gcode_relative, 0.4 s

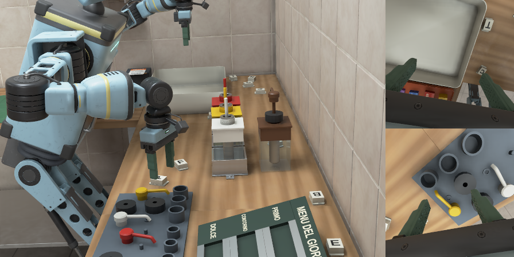R 336 -478 113, 0 0 -100, -46 -89 0, 72. L 383 404 291, 0 0 -100, -2 -100 0, 110. Base. Camera 481 -1792 684, -4 94 -33, 100 2 -6

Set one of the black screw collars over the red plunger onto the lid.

T1 G91 G1 X-21.1 Y-27.3 Z-19.2 A-0.3 B0.1 C-3.1 S71.7
